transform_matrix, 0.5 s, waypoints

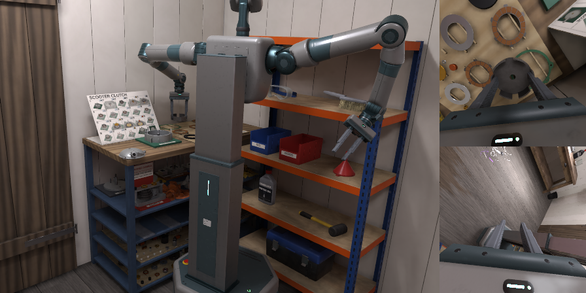R 16 -528 1028, -64 30 -71, -31 74 60, 42. L 400 683 951, 1 1 -100, -74 67 0, 82. Base. Camera -1505 -943 1470, 80 54 -28, 57 -82 4
right matrix: -0.703 -0.309 -0.640 0.016 -0.601 0.739 0.303 -0.528 0.380 0.598 -0.706 1.028; gripper: 0.042
left matrix: -0.670 -0.742 0.005 0.400 -0.742 0.670 0.008 0.683 -0.009 0.001 -1.000 0.951; gripper: 0.082
base: 0.000 0.000 0.000

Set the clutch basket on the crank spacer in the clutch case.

right matrix: -0.704 -0.310 -0.640 0.016 -0.602 0.738 0.305 -0.529 0.378 0.599 -0.706 1.028; gripper: 0.043
left matrix: -0.670 -0.743 -0.001 0.255 -0.743 0.670 -0.001 0.630 0.002 0.000 -1.000 0.977; gripper: 0.087
